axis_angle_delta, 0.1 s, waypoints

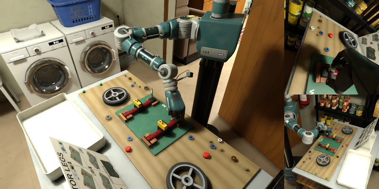R 466 -43 60, 0 0 -100, 73 68 0, 3, tips 18 33 106, 18 59 108, 6 45 63, -10 43 56, -22 42 51. Base. Camera 1060 118 703, -67 -39 -64, -47 88 -5

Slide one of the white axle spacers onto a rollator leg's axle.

position: 0.1 0.0 -1.1; rotation: -0.43 0.16 0.89 0.2; gripper: 0.0; thumb: 0.1 1.1 -0.6; index: 0.2 -1.1 -0.7; middle: 0.0 -0.1 0.0; ring: 0.0 -0.1 0.0; little: 0.1 -0.1 0.1
base: 0.0 -0.1 0.0
